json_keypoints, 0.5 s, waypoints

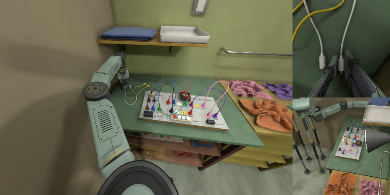R 914 39 21, 1 0 -100, -15 99 0, 13. Base. Camera 237 -15 513, 72 -13 -69, -18 -98 0
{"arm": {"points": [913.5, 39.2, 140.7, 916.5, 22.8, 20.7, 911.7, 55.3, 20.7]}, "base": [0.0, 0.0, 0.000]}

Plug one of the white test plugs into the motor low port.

{"arm": {"points": [888.9, 0.5, 164.4, 919.0, 6.5, 47.3, 911.0, 36.5, 51.0]}, "base": [0.0, -0.2, 0.000]}
